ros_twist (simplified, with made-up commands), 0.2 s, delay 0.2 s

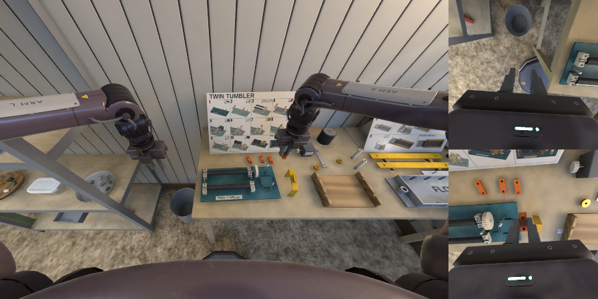R 526 -252 134, 0 0 -100, 7 -100 0, 15. L 458 259 137, 0 0 -100, 4 -100 0, 30. Base. Head 0 50. Camera 134 0 625, 64 0 -77, 0 -100 0

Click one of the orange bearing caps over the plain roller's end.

right_twist: {linear: {x: -0.149, y: 0.192, z: -0.004}, angular: {x: -0.02, y: -0.01, z: -0.05}}
right_gripper: {position: 0.000}
left_twist: {linear: {x: 0.000, y: 0.002, z: 0.000}, angular: {x: 0.00, y: 0.00, z: 0.00}}
left_gripper: {position: 0.030}
cmd_vel: {linear: {x: 0.000, y: 0.000}, angular: {z: 0.00}}
head: {pan: 0.00, tilt: 0.00}
